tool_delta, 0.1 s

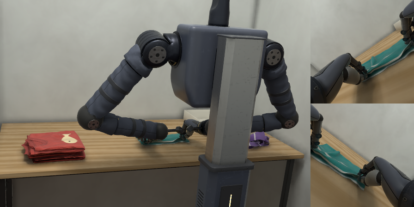R 178 581 1700, -29 84 46, -37 -54 75, 0, tips 16 40 125, 22 53 126, 3 51 125, -13 47 122, -27 49 109. L 9 581 1624, -14 84 53, 29 55 -79, 0, tips 15 -37 125, 22 -51 126, 4 -51 126, -12 -47 122, -28 -49 109. Base. Camera 610, 2 24 97, 100 -7 0

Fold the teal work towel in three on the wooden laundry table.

R500498502500500500500t501517494i498490496m501496498r500500500l499500500 L500502502500500500500t501483494i498509497m500506497r500500500l500500500 B500500500
